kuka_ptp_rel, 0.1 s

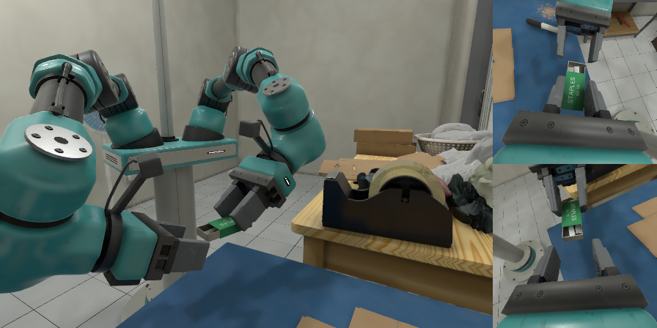R joints 20 77 29 42 94 65, 767 -334 784, -2 92 -40, 100 2 -1, 55. L joints -23 85 35 42 53 89, 767 -249 809, 0 -82 -57, -100 0 0, 33. Camera 1101 -493 979, -76 62 -21, 63 77 -1

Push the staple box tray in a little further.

R: PTP_REL {A1 1.02, A2 -2.46, A3 3.25, A4 -0.25, A5 -1.78, A6 -0.25}
R: GRIP(90.3)
L: PTP_REL {A1 -0.02, A2 -0.33, A3 0.97, A4 0.36, A5 -1.51, A6 0.19}
L: GRIP(30.9)
